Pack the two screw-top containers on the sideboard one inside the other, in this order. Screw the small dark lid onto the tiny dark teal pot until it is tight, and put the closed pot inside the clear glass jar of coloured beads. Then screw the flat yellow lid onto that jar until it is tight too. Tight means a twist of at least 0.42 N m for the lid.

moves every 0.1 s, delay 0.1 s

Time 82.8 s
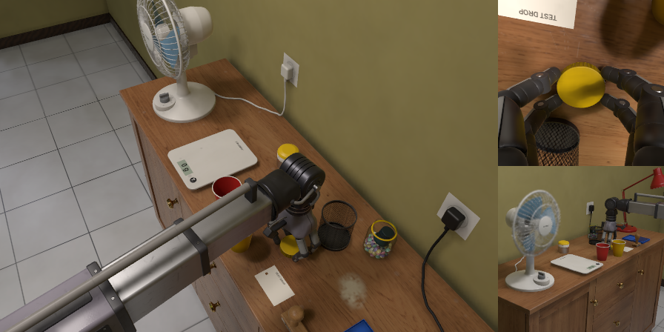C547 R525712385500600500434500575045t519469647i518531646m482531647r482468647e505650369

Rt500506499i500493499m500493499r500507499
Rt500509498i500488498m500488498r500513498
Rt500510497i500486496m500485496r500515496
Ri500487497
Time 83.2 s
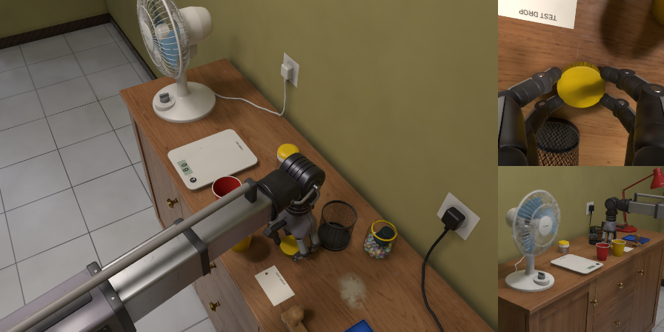C547 R525712385500600500434500575040t519472646i518529646m482530646r482471647e505650369

hold
Rm500487497r500512497
hold
hold
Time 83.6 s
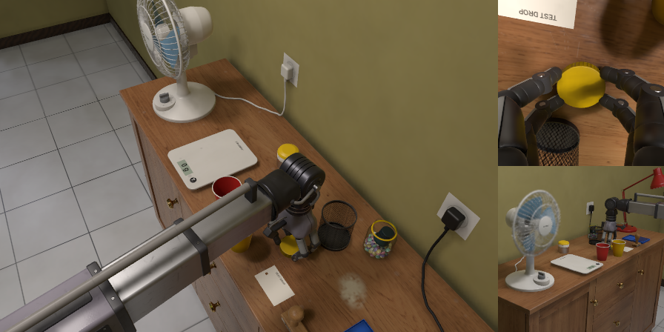C547 R525712385500600500434500575040t519472646i518528646m482529646r482472646e505650369

hold
hold
R500496500e501496501
R500490500e501490501
R500481500e501482501
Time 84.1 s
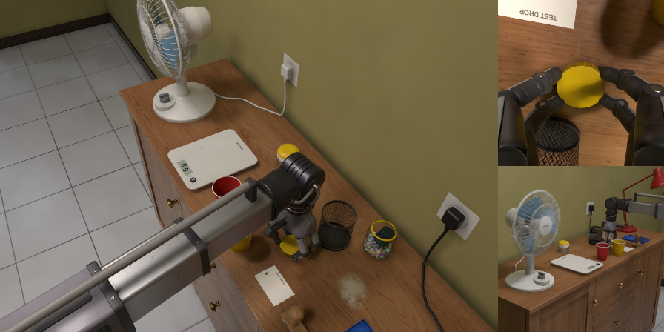C547 R525710385500600500434500575040t519472646i518528646m482529646r482472646e505649369

R500474500e501478501
R500469500e501476501
R500469500e501476501
R500470500e501477501
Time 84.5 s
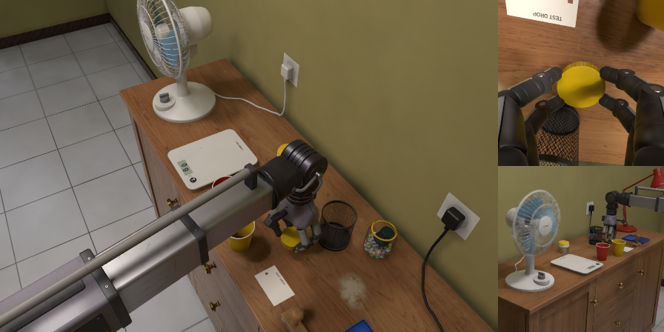C547 R525700385500600500434500575040t519472646i518528646m482529646r482472646e505639369

R500470500e501477501
R500469500e501476501
R500470500e501477501
R500470500e501476501
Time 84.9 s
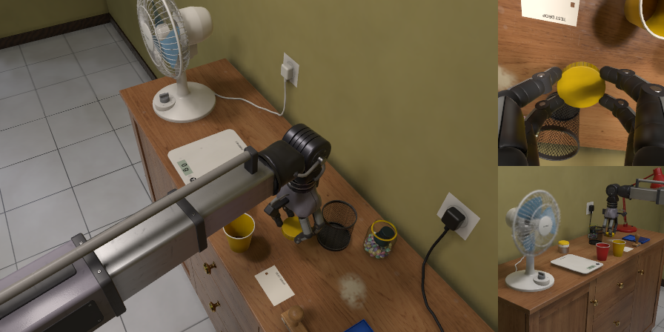C547 R525691385500600500434500575040t519472646i518528646m482529646r482472646e505629369

R500474500e501476501
R500481500e501481501
hold
hold
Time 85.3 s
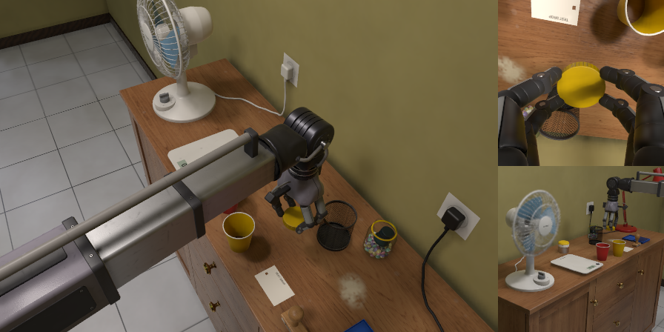C547 R525683385500600500434500575040t519472646i518528646m482529646r482472646e505621369

hold
R500500500
hold
R502500500500498500500
R511500500500493500500
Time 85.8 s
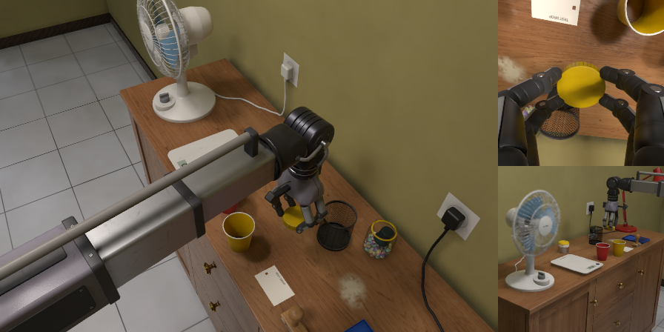C547 R525683385500600500433500575040t519472646i518528646m482529646r482472646e505622369

R522500500500486500500
R535500500500478500500
R544500501500471500500
R549500501500468500500
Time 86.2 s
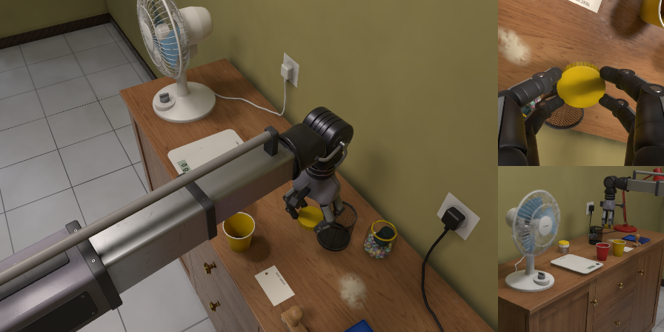C547 R537683385500600500415500553040t519472646i518528646m482529646r482472646e517622370

R553500501500465500500
R553500500500465500500
R552500500500465499500
R550499500500466499500
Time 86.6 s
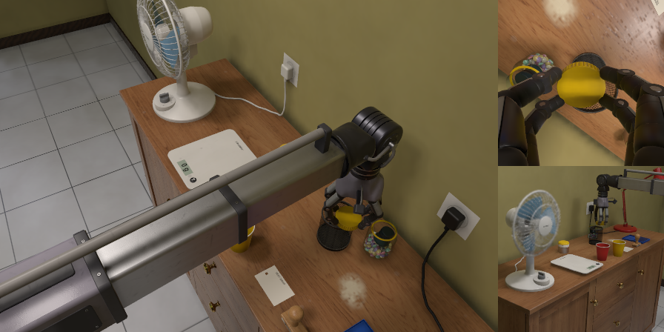C547 R559683385500600501400500506040t519472646i518528646m482529646r482472646e539622371

R546500500500469499500
R538500500500474499500
R527500500500481499500
R513499500500490500500
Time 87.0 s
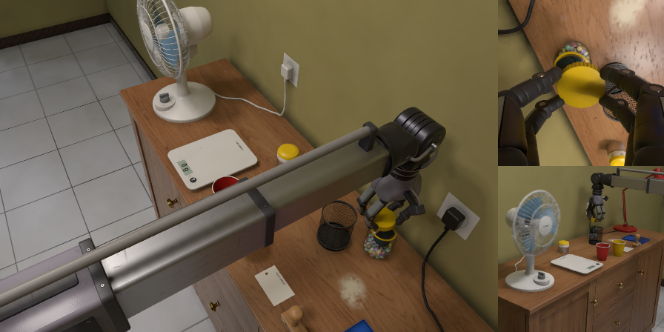C547 R575683385500600501405500469040t519472646i518528646m482529646r482472646e554622372

hold
R500500500
hold
hold
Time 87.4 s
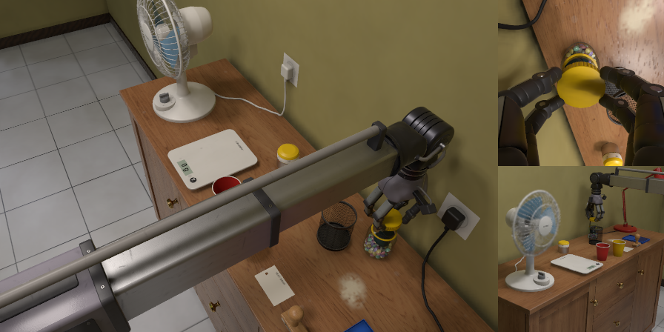C547 R576683385500600501406500467040t519472646i518528646m482529646r482472646e555622372

hold
hold
hold
hold
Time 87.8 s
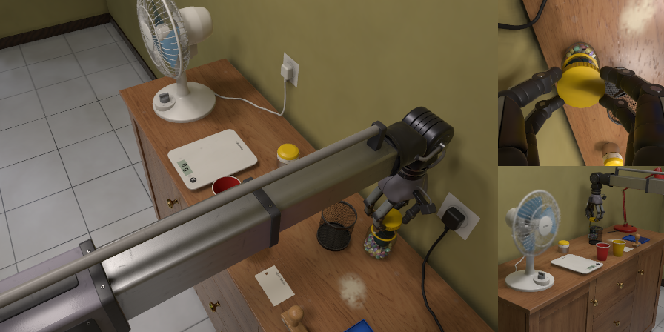C547 R576683385500600501406500467040t519472646i518528646m482529646r482472646e555622372

hold
hold
hold
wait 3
R500504500e500504501
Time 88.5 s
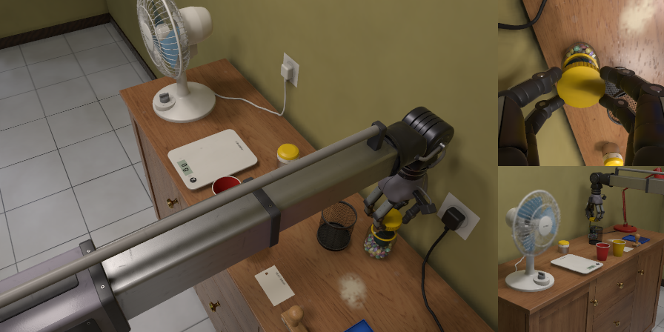C547 R576683385500600501406500467040t519472646i518528646m482529646r482472646e555622372

R500510500e500510501
R500514500t499509498i501487497m501487497r501512497e500514501
R500511500e500511501
hold
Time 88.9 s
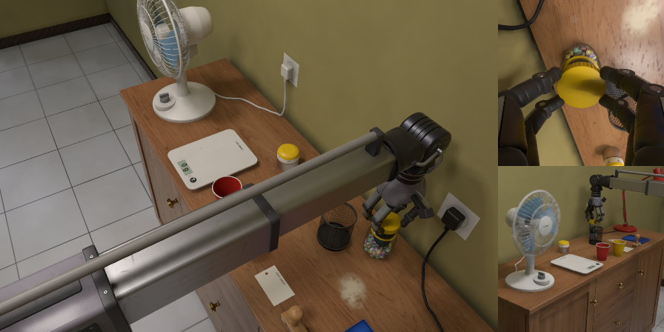C547 R576687385500600500406500467040t519472646i518528646m482529646r482472646e555626372

hold
hold
hold
hold
